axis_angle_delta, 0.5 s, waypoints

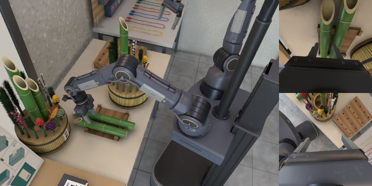R 429 -205 422, 13 28 -95, 91 -41 0, 110. L 535 351 99, -27 -7 -96, 27 -96 0, 47. Base. Camera -61 873 1142, 34 -58 -74, -84 -54 3

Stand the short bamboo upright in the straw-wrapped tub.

right position: 0.0 0.0 0.0
left position: -0.1 0.1 -6.0
base: 0.0 0.0 0.0
